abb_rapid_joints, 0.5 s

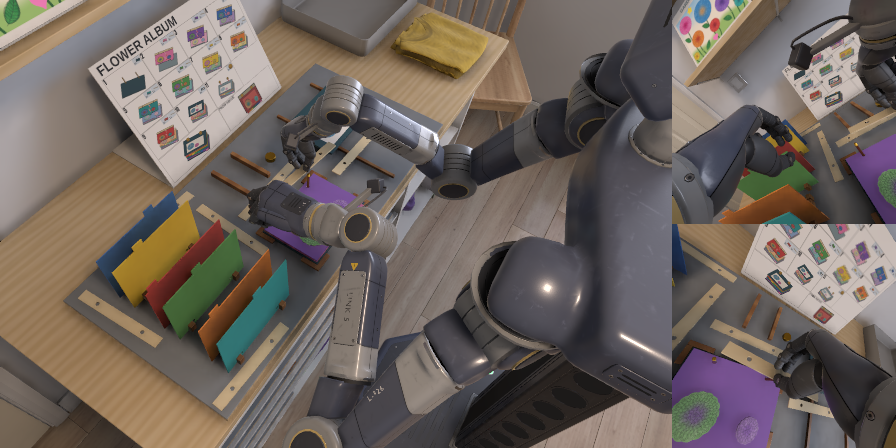R joints -12 40 -16 83 -7 -100 34, 548 -52 111, -16 1 -99, 97 -18 -16, 6, tips 15 35 124, 23 54 124, 7 58 125, -10 43 57, -22 42 52. L joints 57 52 -93 128 0 -78 60, 489 144 199, 46 0 -89, -89 2 -46, 16, tips 15 -31 124, 23 -62 125, 6 -62 125, -10 -40 66, -21 -39 60. Torso joints 601. Base. Camera 161 547 941, 24 -51 -83, -85 -53 7
T_ROB_R: MoveAbsJ [-12.1,40.2,-15.9,83.2,-7.1,-99.7,34.2], vmax, fine, tool0;
T_ROB_R: g_MoveTo 6.1;
T_ROB_R: Set_thumb [15.2,35.0,123.7];
T_ROB_R: Set_index [23.5,54.0,124.0];
T_ROB_R: Set_middle [6.5,58.2,125.4];
T_ROB_R: Set_ring [-9.6,42.5,57.2];
T_ROB_R: Set_little [-21.8,41.7,52.1];
T_ROB_L: MoveAbsJ [57.5,52.1,-93.5,127.9,-0.3,-77.7,60.3], vmax, fine, tool0;
T_ROB_L: g_MoveTo 15.6;
T_ROB_L: Set_thumb [15.0,-31.3,124.0];
T_ROB_L: Set_index [23.1,-61.7,125.3];
T_ROB_L: Set_middle [6.3,-62.2,124.9];
T_ROB_L: Set_ring [-9.9,-39.8,65.6];
T_ROB_L: Set_little [-21.4,-38.7,59.5];
Set_torso [601.3];
Set_base [0.0,0.0,0.0];

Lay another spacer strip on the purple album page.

T_ROB_R: MoveAbsJ [-15.2,41.9,-16.7,79.6,-2.0,-96.4,30.1], vmax, fine, tool0;
T_ROB_R: g_MoveTo 0.0;
T_ROB_R: Set_thumb [15.7,39.8,122.4];
T_ROB_R: Set_index [23.4,54.2,124.1];
T_ROB_R: Set_middle [6.2,54.7,123.6];
T_ROB_R: Set_ring [-9.7,42.7,57.1];
T_ROB_R: Set_little [-21.5,41.7,52.0];
T_ROB_L: MoveAbsJ [50.9,67.2,-75.9,100.9,34.4,-69.9,44.6], vmax, fine, tool0;
T_ROB_L: g_MoveTo 16.1;
T_ROB_L: Set_thumb [15.0,-30.5,124.0];
T_ROB_L: Set_middle [6.3,-61.7,124.9];
T_ROB_L: Set_ring [-10.0,-39.9,65.2];
T_ROB_L: Set_little [-21.1,-38.7,59.5];
Set_base [0.0,0.1,0.0];
